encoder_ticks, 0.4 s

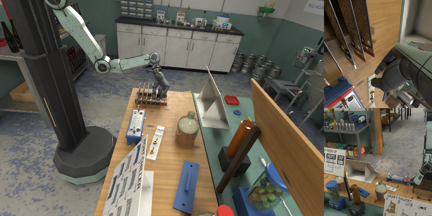R joints -23 21 85 -37 -90 -29, 633 64 126, -8 -80 -59, 82 29 -50, 4, tips 20 40 149, 21 73 150, 8 52 90, -13 49 80. Torso joints 728. Base. Camera 870 -845 757, -16 78 -61, 96 27 9
1788,2291,3010,1630,1022,1720,4,20,40,149,21,73,150,8,52,90,-13,49,80,728,0,0,2048

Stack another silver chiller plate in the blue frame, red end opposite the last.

1659,2268,2996,1517,1104,1967,4,20,40,148,21,73,150,7,52,90,-13,49,79,728,0,0,2048
